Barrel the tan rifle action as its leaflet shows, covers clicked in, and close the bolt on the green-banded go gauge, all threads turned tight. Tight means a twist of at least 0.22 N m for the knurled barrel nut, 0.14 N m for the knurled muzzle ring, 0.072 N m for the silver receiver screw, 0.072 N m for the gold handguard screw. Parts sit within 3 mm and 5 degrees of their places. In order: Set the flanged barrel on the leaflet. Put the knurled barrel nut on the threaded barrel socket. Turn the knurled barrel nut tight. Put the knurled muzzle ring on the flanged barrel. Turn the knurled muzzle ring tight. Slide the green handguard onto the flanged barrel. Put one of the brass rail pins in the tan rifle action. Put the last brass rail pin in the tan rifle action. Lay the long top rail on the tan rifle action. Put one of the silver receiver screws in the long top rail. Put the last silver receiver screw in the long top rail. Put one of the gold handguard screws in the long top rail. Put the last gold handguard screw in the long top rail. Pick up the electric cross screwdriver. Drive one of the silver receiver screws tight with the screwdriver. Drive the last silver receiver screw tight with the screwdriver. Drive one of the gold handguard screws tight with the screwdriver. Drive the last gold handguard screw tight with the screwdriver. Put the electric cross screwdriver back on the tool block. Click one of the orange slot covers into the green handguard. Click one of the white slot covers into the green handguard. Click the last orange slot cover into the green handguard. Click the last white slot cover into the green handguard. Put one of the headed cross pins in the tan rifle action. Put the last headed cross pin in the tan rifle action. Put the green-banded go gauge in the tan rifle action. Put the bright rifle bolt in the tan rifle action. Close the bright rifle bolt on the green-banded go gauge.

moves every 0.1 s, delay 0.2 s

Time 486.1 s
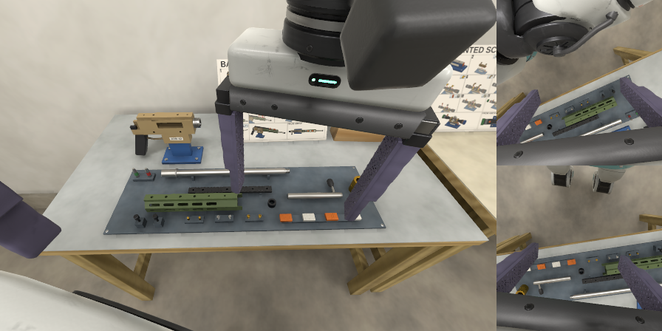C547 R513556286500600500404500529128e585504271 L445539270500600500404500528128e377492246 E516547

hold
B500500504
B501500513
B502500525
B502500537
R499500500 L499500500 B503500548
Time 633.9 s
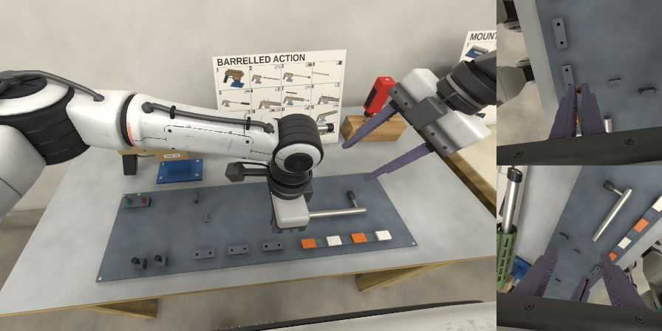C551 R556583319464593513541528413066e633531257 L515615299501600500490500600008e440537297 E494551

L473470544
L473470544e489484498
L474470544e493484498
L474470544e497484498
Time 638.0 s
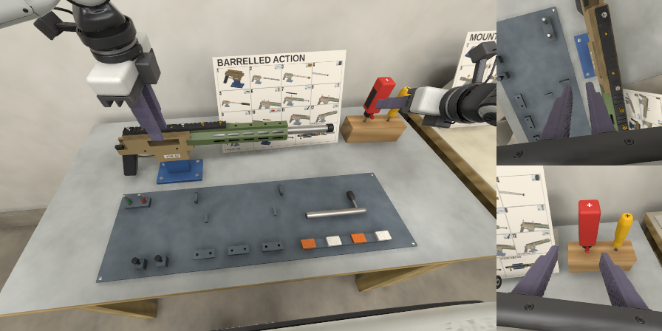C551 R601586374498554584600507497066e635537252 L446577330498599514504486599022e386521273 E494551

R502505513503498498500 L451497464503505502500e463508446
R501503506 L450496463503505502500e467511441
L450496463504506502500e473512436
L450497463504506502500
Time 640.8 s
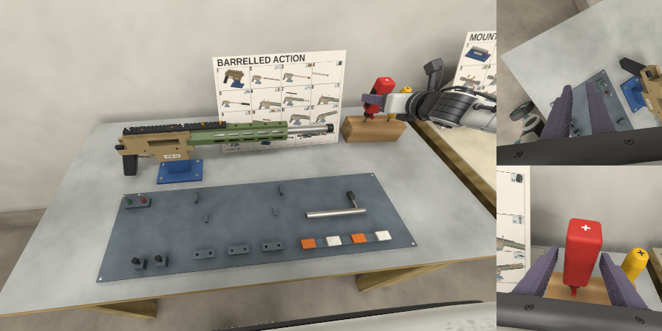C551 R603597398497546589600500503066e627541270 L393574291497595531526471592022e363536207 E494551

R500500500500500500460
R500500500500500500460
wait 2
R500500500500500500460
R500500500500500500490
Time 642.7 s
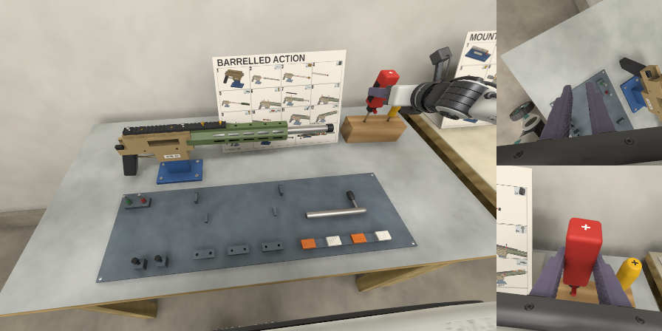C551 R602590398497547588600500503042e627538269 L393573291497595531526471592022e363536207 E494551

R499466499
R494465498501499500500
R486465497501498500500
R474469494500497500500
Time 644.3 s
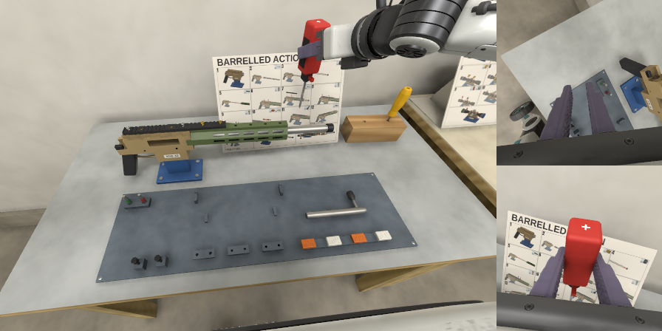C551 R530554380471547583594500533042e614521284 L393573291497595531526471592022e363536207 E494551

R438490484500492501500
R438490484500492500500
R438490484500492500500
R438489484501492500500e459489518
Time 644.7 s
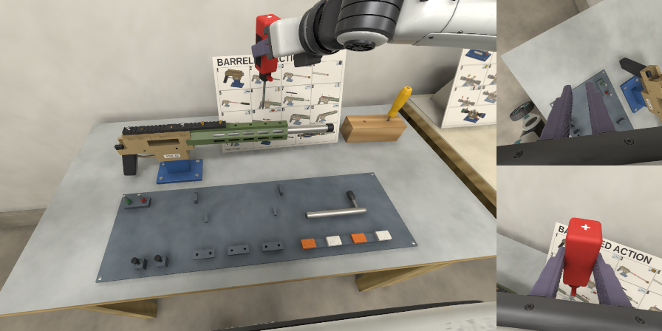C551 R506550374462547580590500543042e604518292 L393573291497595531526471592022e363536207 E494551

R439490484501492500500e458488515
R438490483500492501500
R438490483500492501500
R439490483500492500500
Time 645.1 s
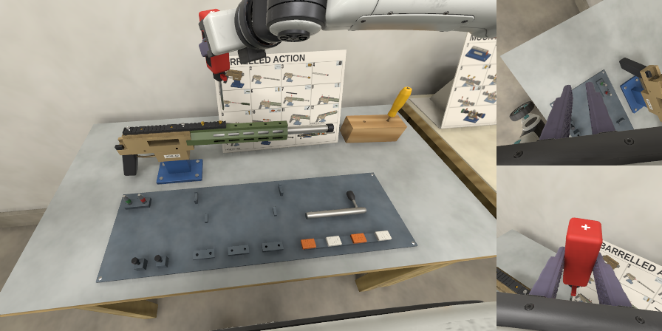C551 R478547367453547575585500553042e586514301 L393573291497595531526471592022e363536207 E494551

R439490483501492500500
R439489483501492501500
R440490484500492501500
R445494485500493500500 L500500500
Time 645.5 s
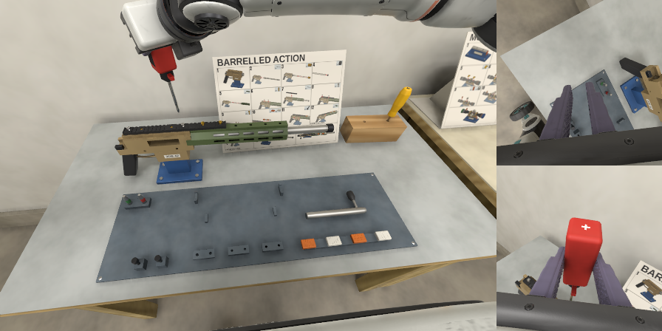C551 R451543360445547569578500563042e566511304 L393573291497595531526471592022e363536207 E494551

R451499487501494500500
R463504490501495501500
R476507494
R489507498500498501500
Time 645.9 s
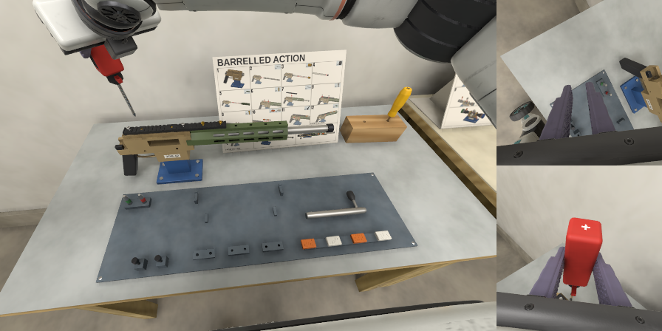C551 R426542353438547562571500571042e543512303 L393574291497595531526471592022e363536207 E494551

R497506499
R501504500
hold
hold
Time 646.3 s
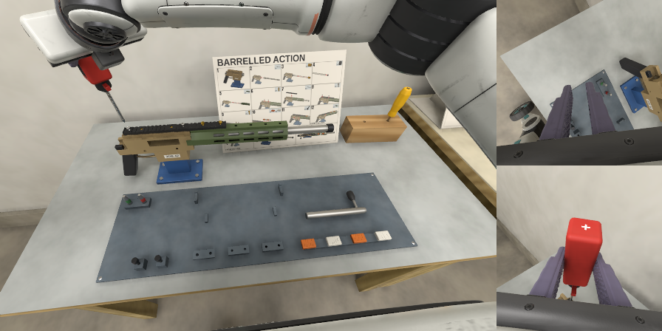C551 R422545352436547561569501572042e540514303 L393574291497595531526471592022e363536207 E494551

hold
R500500500501501500500
R500502500
R500504499
R501505499501500501500
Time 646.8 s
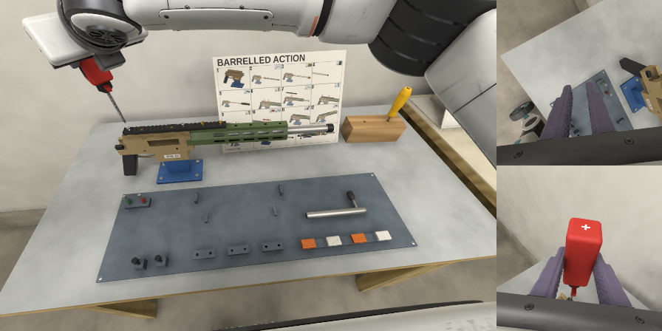C551 R422545352437547562570500572042e540514303 L393573291497595531526471592022e363536207 E494551

R501505499e501499500
R501503500501500500500e500499500
Re499500500
R500500499
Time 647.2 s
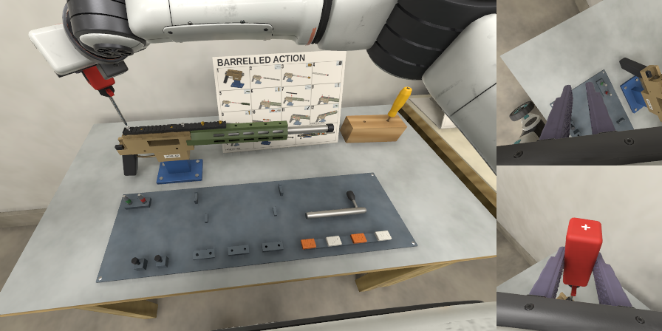C551 R423548352436546562570500571042e540515303 L393573291497595531526471592022e363536207 E494551

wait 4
R500500500
R500503500
R500506500
R500508500
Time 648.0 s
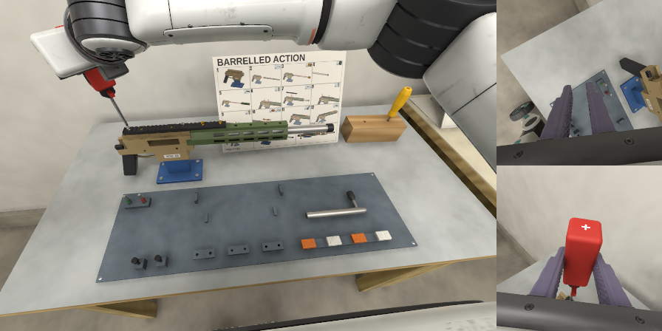C551 R423548352437546562570499571042e540515303 L393573291497595531526471592022e363536207 E494551

R500508502
R500509502
R499510502500501500500
R499511503
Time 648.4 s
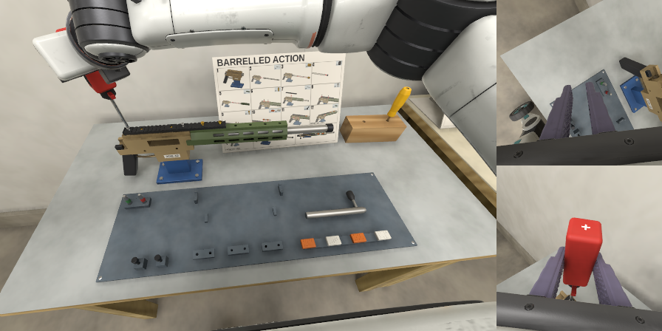C551 R423549352436545562570499572042e540515304 L393573291497595531526471592022e363536208 E494551

R499511503
R499512503
hold
hold
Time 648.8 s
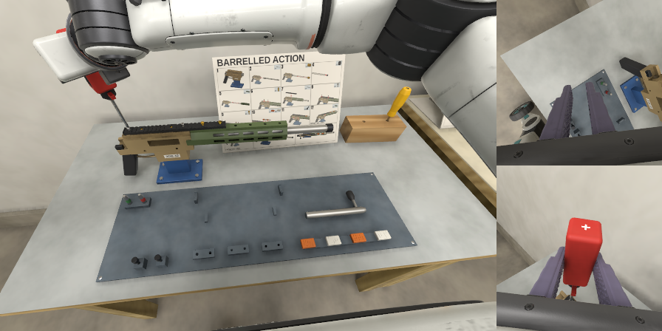C551 R423549352437545563570499571042e540516304 L393573291497595531526471592022e363536208 E494551

hold
R499512503
hold
hold
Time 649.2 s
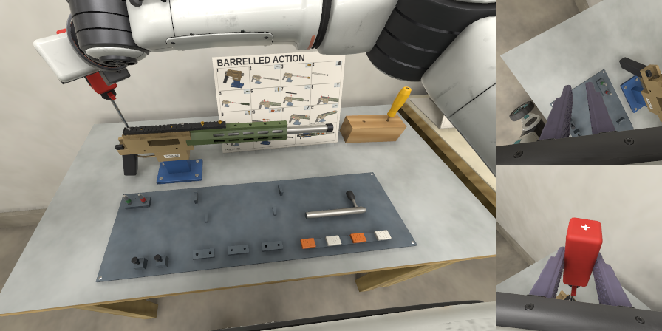C551 R423549352437545563570499571042e540516304 L393573291497595531526471592022e363536208 E494551

hold
R499512503
hold
hold
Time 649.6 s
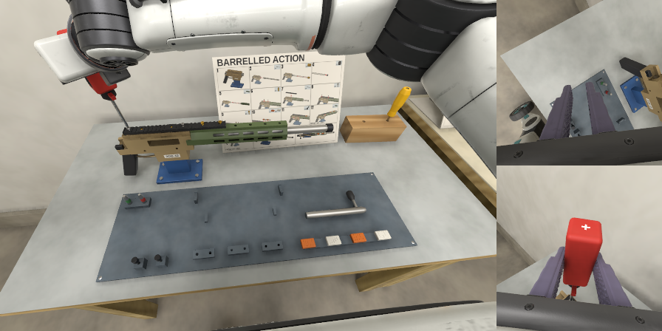C551 R423549352436545563570499571042e540516304 L393573291497595531526471592022e363536208 E494551

R499512503
hold
R499512503
hold
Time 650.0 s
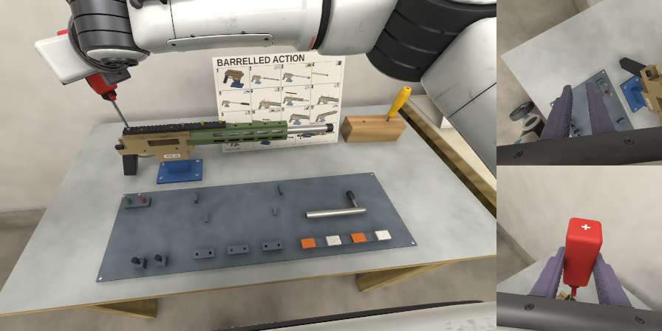C551 R423549352436545563570499571042e540516304 L393573291497595531526471592022e363536208 E494551

R499512503
hold
R499512503
hold
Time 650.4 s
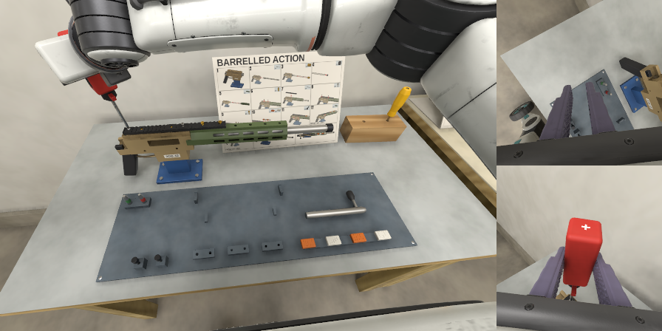C551 R423550352436545563570499571042e540516304 L393573291497595531526471592022e363536208 E494551

R499512503
R499512502
hold
hold
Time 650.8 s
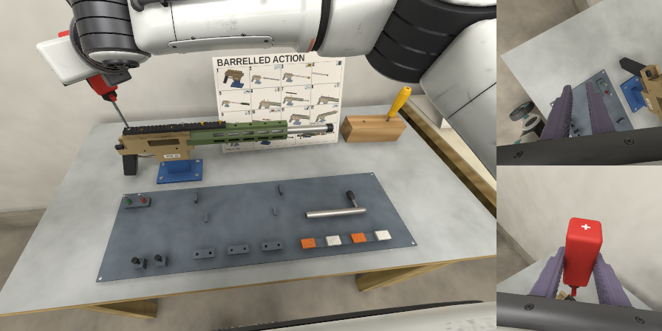C551 R423550352436545563570499571042e540516304 L393573291497595531526471592022e363536208 E494551

R500513503
hold
hold
hold
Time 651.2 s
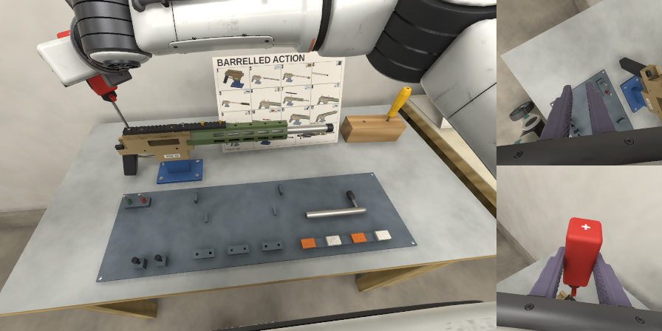C551 R422550352436545562569498572042e541516304 L393573291497595531526471592022e363536208 E494551

hold
R500512504
R500511504499502500500
R500509503499501500500
R500506503499499500500
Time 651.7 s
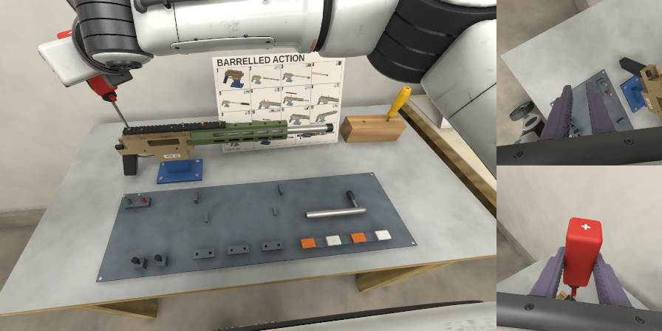C551 R422550352435544562569499573042e541516304 L393573291497595531526471592022e363536208 E494551

R500503503499498500500
R500499502
R500494502
R503489501
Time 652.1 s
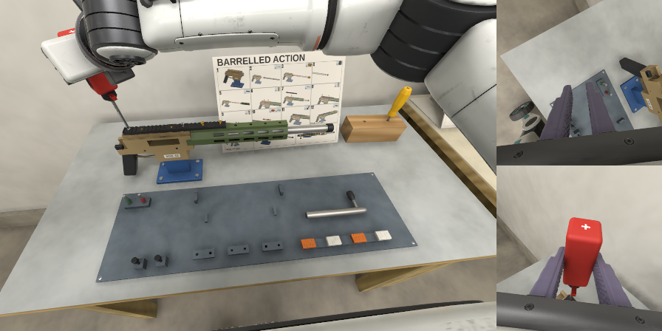C551 R423550352434545560567500574042e542516304 L393573291497595531526471592022e363536207 E494551

R512483501501501500500
R522486502500502500500
R533490504500503500500
R543493505500503500500
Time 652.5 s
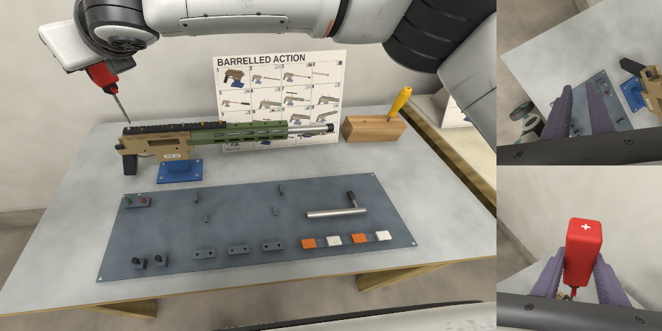C551 R426545352435545561568499573042e544514304 L393573291497595531526471592022e363536207 E494551

R548497506
R548503506499500500500
R539507504499500500500
R529508503
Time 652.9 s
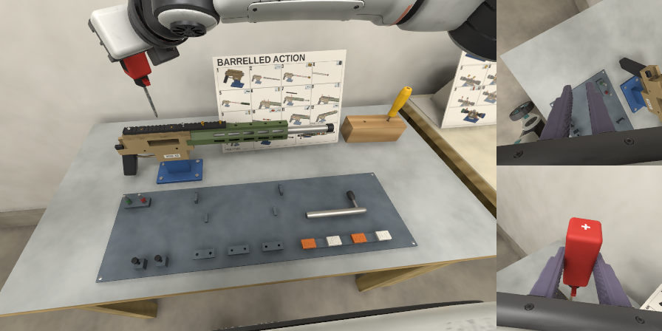C551 R447543355436545563570500571042e565512305 L393573291497595531526471592022e363536207 E494551

R516507501
R507505501
R502503500
R501501500
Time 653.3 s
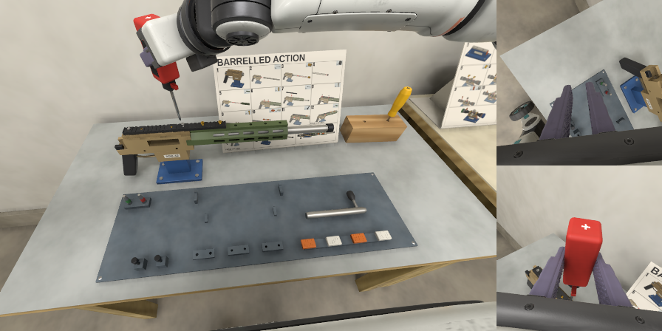C551 R456546356437546563570500571042e573514304 L393573291497595531526471592022e363536207 E494551

hold
hold
R500501499
R500502499
R500502499
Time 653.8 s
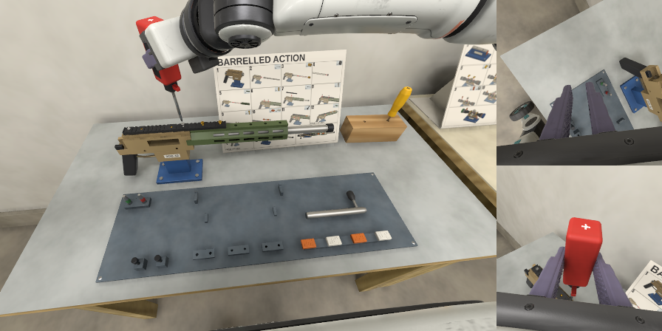C551 R456547356437546562570500571042e574514304 L393573291497595531526471592022e363536207 E494551

R500502499
hold
hold
hold
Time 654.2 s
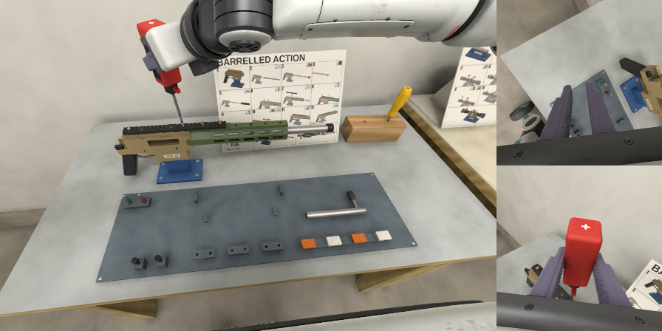C551 R456548356437546562570500571042e574515304 L393573291497595531526471592022e363536207 E494551

R500501500
R500503500
R500506500
R500508500
R500510501
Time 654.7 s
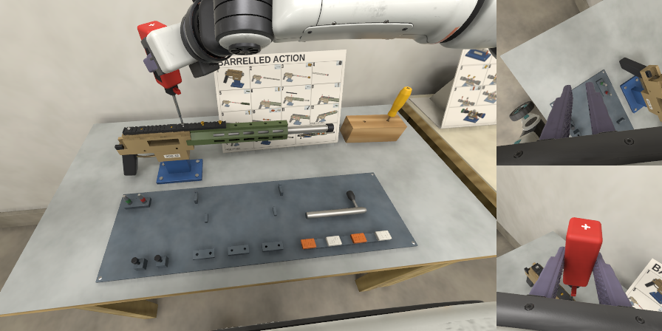C551 R456549356437546563570500571042e573515305 L393573291497595531526471592022e363536207 E494551

R500511501
R500512502
R499513502
hold
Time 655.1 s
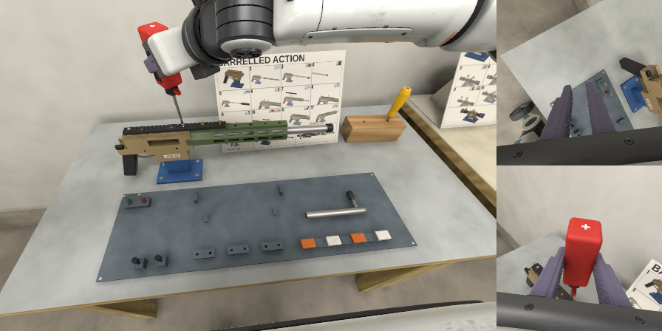C551 R456549355436545563570499571042e574516305 L393573291497595531526471592022e363536208 E494551

R499513502
hold
R500514502
hold
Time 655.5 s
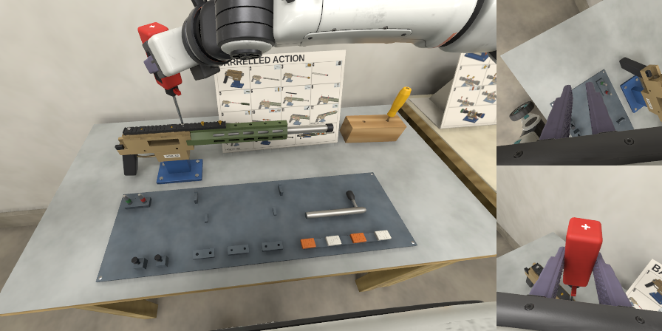C551 R456549356436545563570499571042e574516305 L393573291497595531526471592022e363536208 E494551

hold
hold
hold
hold
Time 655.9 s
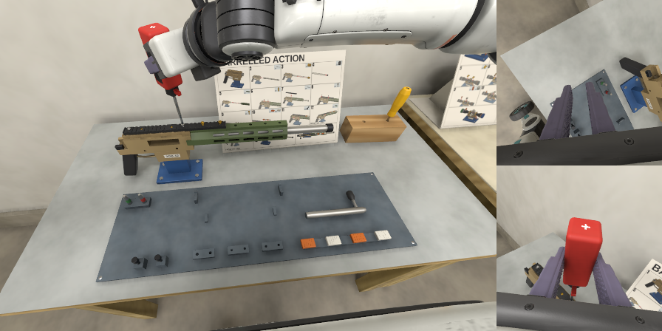C551 R456549356436544563570500571042e574516305 L393573291497595531526471592022e363536208 E494551

R499514502
hold
hold
hold
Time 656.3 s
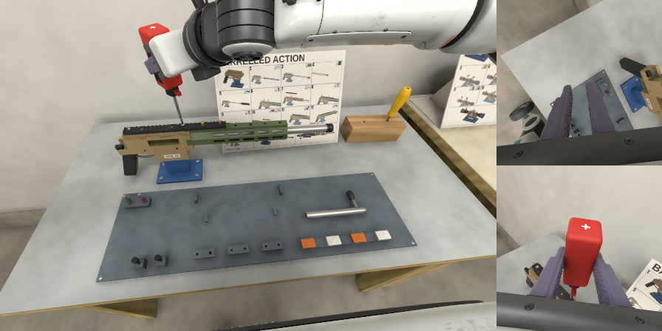C551 R456549356436544563570500571042e574517305 L393573291497595531526471592022e363536208 E494551

R499514502
hold
hold
hold
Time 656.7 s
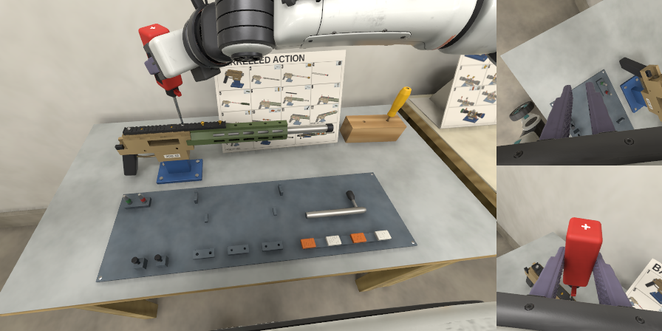C551 R456549356436544563570499571042e574517305 L393573291497595531526471592022e363536208 E494551

R499514502
hold
hold
R499514502
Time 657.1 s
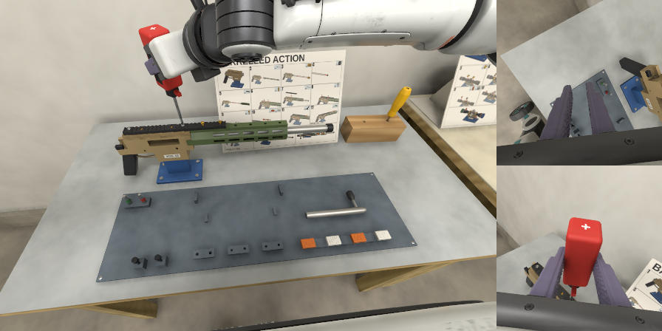C551 R456550356436545563570499571042e574517305 L393573291497595531526471592022e363536208 E494551

hold
hold
hold
R500514502
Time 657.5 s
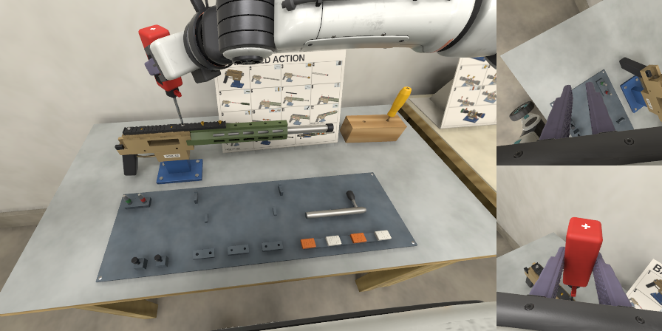C551 R456550356436544563570499572042e574517305 L393573291497595531526471592022e363536208 E494551

hold
hold
hold
hold
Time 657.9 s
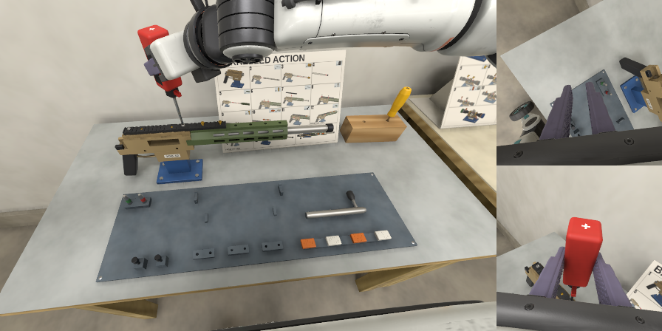C551 R456550356435544562568499573042e574517305 L393573291497595531526471592022e363536208 E494551

R501515502
hold
hold
hold
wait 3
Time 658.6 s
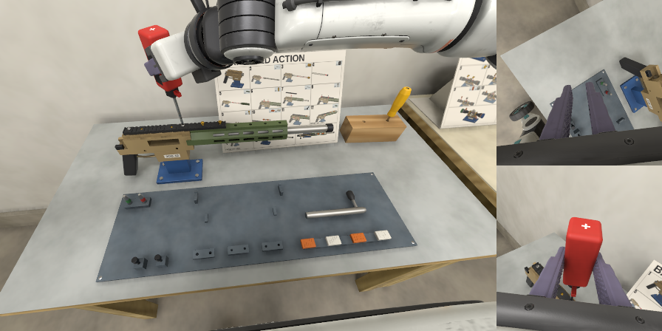C551 R456550356435544562569499572042e574517305 L393573291497595531526471592022e363536208 E494551

hold
R500516502
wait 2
R500515502
R500514502497501499500
R500512502497500499500
R500509502498499499500
R500505501498498499500
R500501501498497499500
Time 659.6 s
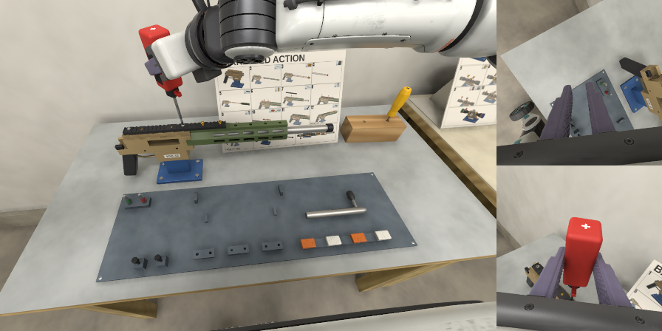C551 R456550356435544562569500573042e574517305 L393573291497595531526471592022e363536208 E494551

R503495501499499499500
R507489500500501500500
R515486500500503500500
R520489501500503500500
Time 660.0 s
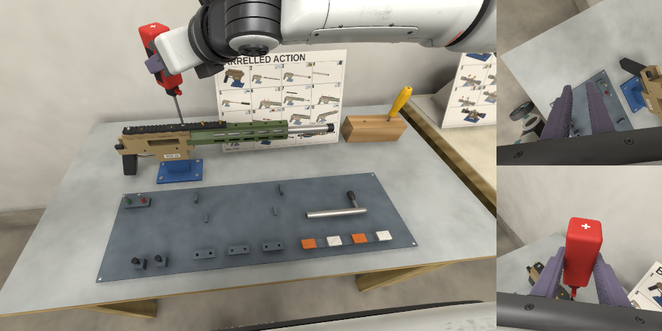C551 R457549356434545560567500574042e576516304 L393573291497595531526471592022e363536207 E494551

R522496503501503500500
R522501503501502501500
R515504502
R508504501
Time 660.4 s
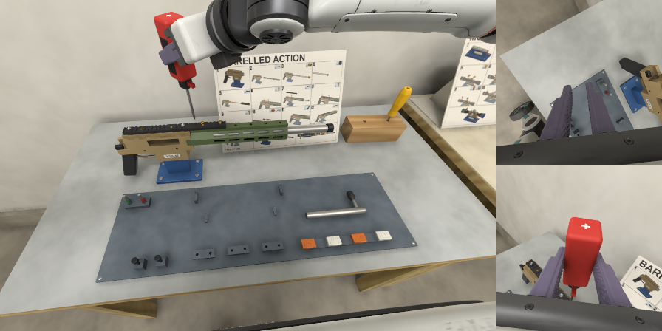C551 R465546356436545563570500571042e582514302 L393573291497595531526471592022e363536207 E494551

R502503500
hold
hold
hold
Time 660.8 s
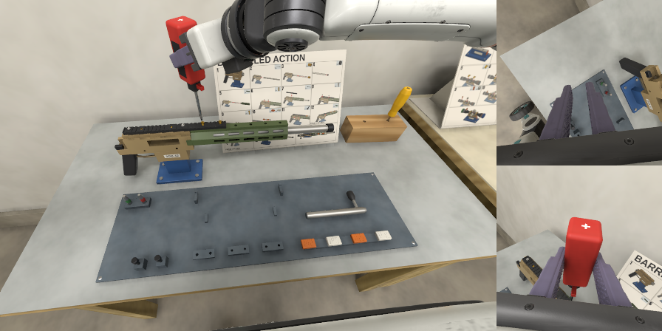C551 R469547357436544563570500571042e586516301 L393573291497595531526471592022e363536207 E494551

R501500500
R501502500
hold
R500502499
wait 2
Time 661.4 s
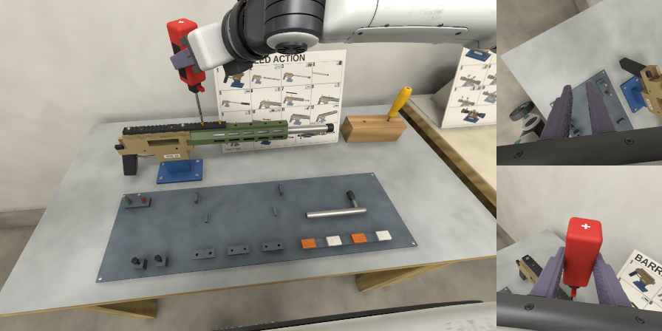C551 R469548357436544563570500571042e586516301 L393573291497595531526471592022e363536207 E494551

hold
R500501500
R500503500
R500506500
R500508500
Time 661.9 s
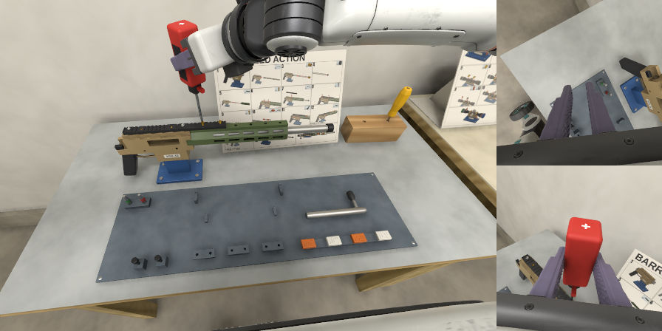C551 R469549357436544563570500571042e586517302 L393573291497595531526471592022e363536207 E494551

R500510501
R500511501
R500512501
hold
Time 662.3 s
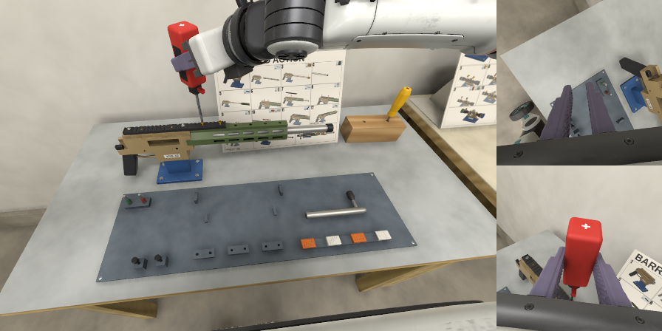C551 R469549357436544563570500571042e586517302 L393573291497595531526471592022e363536208 E494551

R499513502
hold
hold
hold
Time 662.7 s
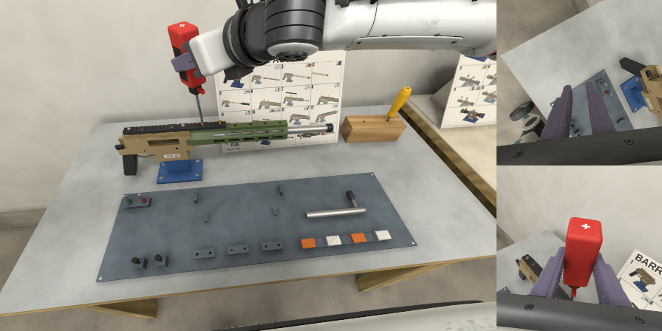C551 R469549357436543563570500571042e586518302 L393573291497595531526471592022e363536208 E494551

R500513502
hold
hold
R499513502
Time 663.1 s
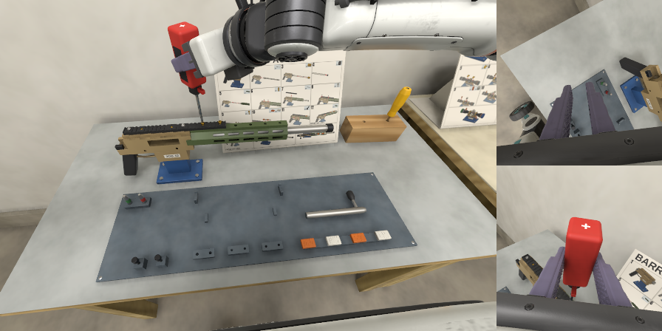C551 R469549357436543563570500571042e586518302 L393573291497595531526471592022e363536208 E494551

R499514502
hold
hold
hold
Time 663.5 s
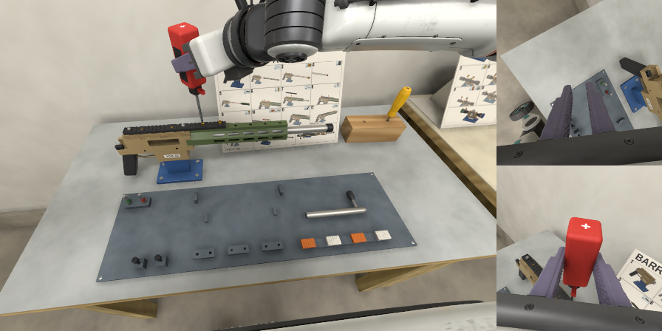C551 R469549357436543563570500571042e586518302 L393573291497595531526471592022e363536208 E494551

hold
hold
hold
R500513501
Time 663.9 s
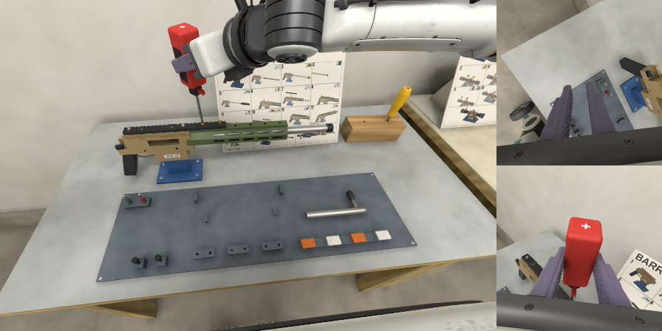C551 R469550357436543563570500571042e586518302 L393573291497595531526471592022e363536208 E494551

hold
R499514502
hold
hold
